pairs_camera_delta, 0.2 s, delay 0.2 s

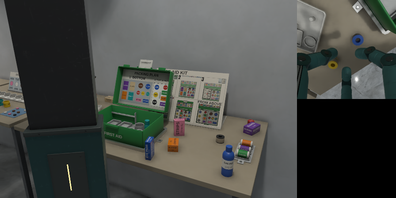R -374 10 1340, 0 94 34, -21 34 -92, 36, tips 0 -27 152, 23 13 152, -22 13 152. Base. Camera 1391, -3 -94 -33

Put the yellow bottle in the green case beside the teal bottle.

position x=-87 y=-31 z=+63 rotation rx=+1.4 ry=-14.0 rz=-1.5 grip=+1 thumb thumb_x=+0 thumb_y=+0 thumb_z=+0 index index_x=+1 index_y=+0 index_z=+0 middle middle_x=+0 middle_y=+1 middle_z=+0 | base forward=+0 left=+0 turn_left=+0.0
